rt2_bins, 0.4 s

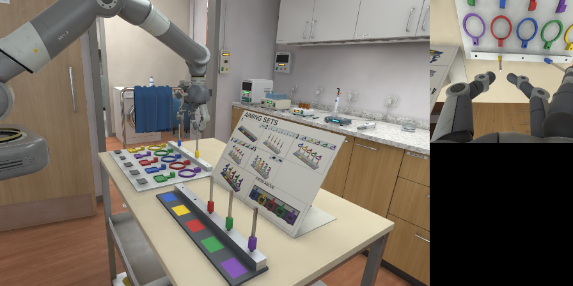R 724 -71 179, 6 2 -100, 26 97 4, 24, tips 0 -25 175, 30 125 157, 0 22 178, -30 125 157. Base. Camera -36 -833 431, 72 63 -29, 67 -74 5

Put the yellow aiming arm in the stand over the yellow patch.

0 128 128 119 128 128 128 215 128 128 128 128 128 128 128 128 128 128 128 128 128 128 128
